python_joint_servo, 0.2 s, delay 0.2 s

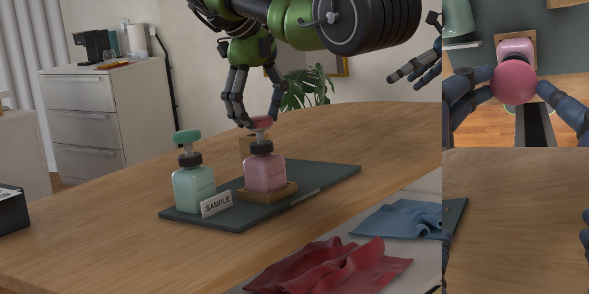R joints 35 5 77 72 -102 21, 545 -294 132, 72 42 -55, 35 -91 -24, 126, tips 0 -75 146, 12 74 147, -12 74 147. L joints -4 9 96 39 -100 100, 515 130 155, 1 4 -100, -5 -100 -4, 41, tips 0 29 145, 12 -29 147, -12 -29 147. Torso joints 815. Base. Camera -446 903 407, 79 -56 -23, -60 -79 -14
right.servo_j([0.616, 0.081, 1.341, 1.257, -1.788, 0.365])
right.gripper.move(0.126)
right.move_thumb(0.000, -0.075, 0.146)
right.move_index(0.012, 0.074, 0.147)
right.move_middle(-0.012, 0.074, 0.147)
left.servo_j([-0.065, 0.153, 1.672, 0.675, -1.754, 1.738])
left.gripper.move(0.041)
left.move_thumb(0.000, 0.029, 0.145)
left.move_index(0.012, -0.029, 0.147)
left.move_middle(-0.012, -0.029, 0.147)
torso.move(0.815)
base.move(0.000, 0.000, 0.000)

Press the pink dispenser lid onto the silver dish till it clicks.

right.servo_j([0.615, 0.082, 1.339, 1.257, -1.787, 0.365])
left.servo_j([-0.063, 0.151, 1.646, 0.672, -1.734, 1.720])
left.gripper.move(0.026)
left.move_thumb(0.000, 0.011, 0.140)
left.move_index(0.012, -0.012, 0.142)
left.move_middle(-0.012, -0.012, 0.143)
